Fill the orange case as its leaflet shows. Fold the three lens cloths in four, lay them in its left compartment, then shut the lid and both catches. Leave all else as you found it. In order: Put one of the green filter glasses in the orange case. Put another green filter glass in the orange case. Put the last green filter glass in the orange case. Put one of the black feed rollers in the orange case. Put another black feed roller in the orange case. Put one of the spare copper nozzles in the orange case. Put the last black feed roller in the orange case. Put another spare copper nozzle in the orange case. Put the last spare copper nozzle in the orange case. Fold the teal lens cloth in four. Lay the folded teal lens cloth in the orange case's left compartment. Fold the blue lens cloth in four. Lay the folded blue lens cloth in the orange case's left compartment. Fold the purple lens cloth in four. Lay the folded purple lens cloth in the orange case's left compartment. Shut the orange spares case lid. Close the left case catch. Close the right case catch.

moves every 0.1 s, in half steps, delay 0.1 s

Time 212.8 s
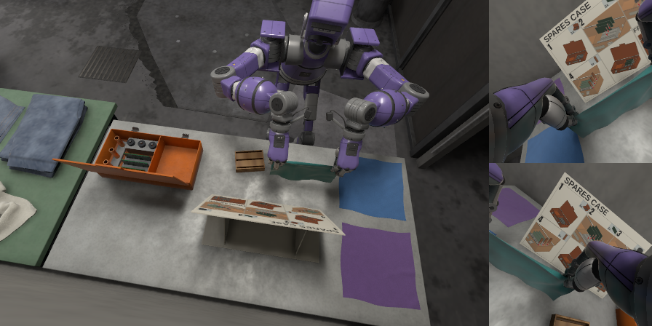C562 R532700355500600500486500401000t515539625i525547625m505550625r490543555e485678429 L582700348500600501513499599000t514462625i523453625m507452625r490457556e649675406

hold
hold
hold
hold
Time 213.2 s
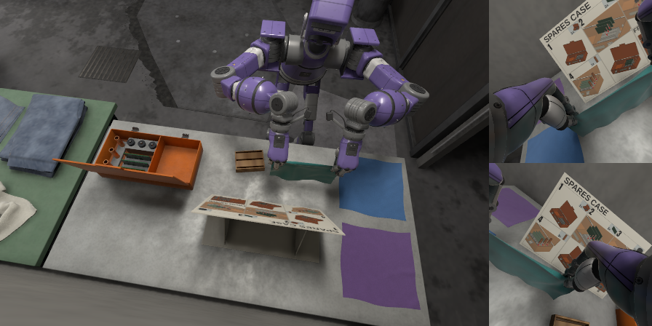C562 R532700355500600500486500401000t515539625i525547625m505550625r490543555e485678429 L582700348500600500513500599000t514462625i523453625m507452625r490457556e649675406

hold
hold
hold
hold
